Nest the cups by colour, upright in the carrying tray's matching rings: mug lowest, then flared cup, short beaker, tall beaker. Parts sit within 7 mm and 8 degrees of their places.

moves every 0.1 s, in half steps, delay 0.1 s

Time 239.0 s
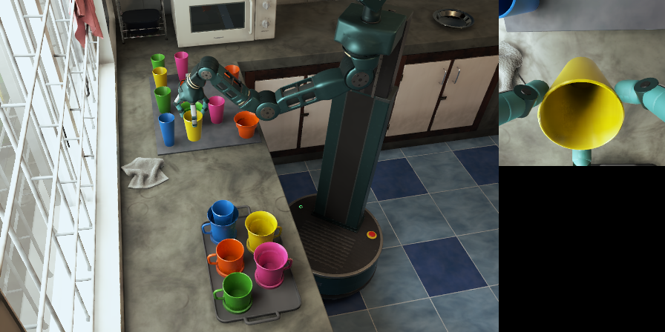C544 R455784610499600500596501471065t500459652i535520652m465520652e522769610

R534448376499476497500
R542470370501474498500
R547488369500474500500
R551496371500472500500
R556502373498472499500
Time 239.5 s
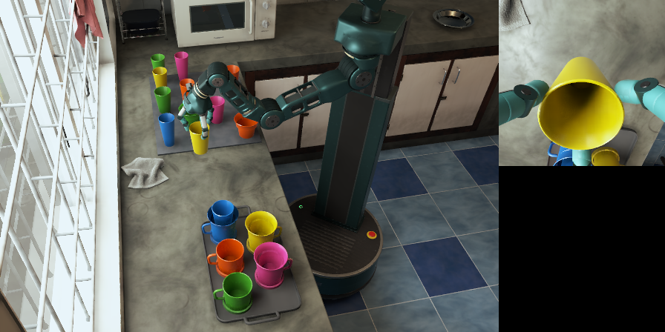C544 R465776581499600501600501491065t500459652i535520652m465520652e524767595

R562502375498472499500
R568500377498474499500
R571500379500472500500
R575500381500472500500
R580502384500472500500
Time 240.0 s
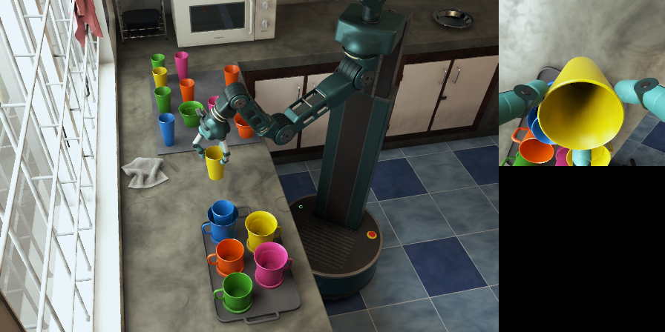C544 R483776546499600500598501519065t500459652i535520652m465520652e536769573

R584500388498472499500
R587500392498472499500
R591502397498472499500
R592506404500474500500
R583518420500478500500
